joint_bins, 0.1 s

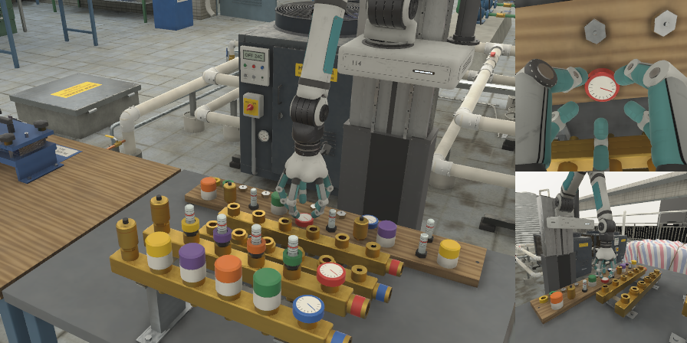R joints 5 49 112 0 19 -35, 521 -36 66, 0 0 -100, 86 50 0, 57, tips 0 -36 147, 35 -12 146, 22 29 146, -22 30 147, -34 -11 146. Torso joints 868. Base. Camera 1520 390 712, -78 -43 -45, -49 87 0

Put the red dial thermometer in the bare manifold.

128 133 126 128 125 128 93 128 128 128 128 128 128 128 128 128 128 128 128 128 128 128 128 128 128 128
